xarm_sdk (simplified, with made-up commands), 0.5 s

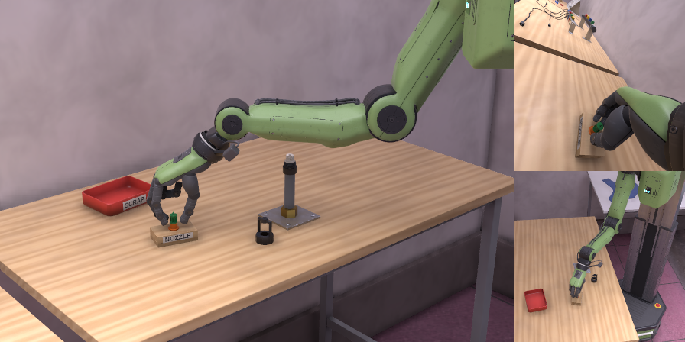R 629 -122 847, 5 0 -100, 100 8 5, 21, tips 15 29 124, 24 65 126, 6 65 125, -10 41 63. Base. Camera 402 1351 1528, 4 -93 -37, -100 -5 0
arm.set_servo_cartesian([628.6, -121.7, 846.8, 177.0, 0.1, 94.6])
arm.set_gripper_position(186)
arm.move_thumb(14.6, 29.0, 124.2)
arm.move_index(23.7, 65.0, 125.5)
arm.move_middle(5.8, 64.9, 125.2)
arm.move_ring(-10.3, 41.2, 63.1)
base.move(0.0, 0.0, 0.0)

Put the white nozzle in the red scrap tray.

arm.set_servo_cartesian([612.4, -130.7, 894.9, 176.9, 0.1, 93.6])
arm.set_gripper_position(219)
arm.move_thumb(14.6, 27.0, 124.2)
arm.move_index(23.7, 67.0, 125.5)
arm.move_middle(5.8, 66.8, 125.2)
arm.move_ring(-9.6, 41.0, 65.2)
base.move(0.1, 0.0, 0.0)
